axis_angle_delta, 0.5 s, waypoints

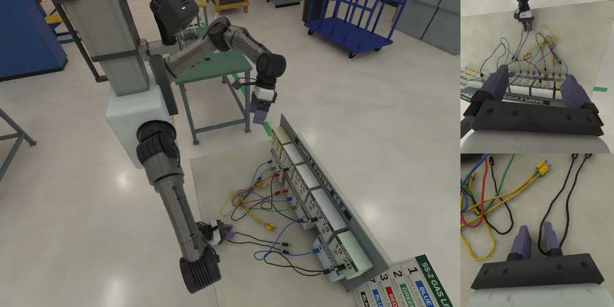R 221 -350 24, 88 0 -47, 0 -100 0, 26. L 401 -165 524, -34 -21 -92, 17 94 -28, 94. Base. Camera 175 -768 1033, 13 66 -74, 96 -26 -6

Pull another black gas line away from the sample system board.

right position: 0.0 0.0 -0.1; rotation: -0.25 0.90 0.36 0.1; gripper: 2.2
left position: 0.0 0.0 0.0
base: 0.0 0.0 0.0
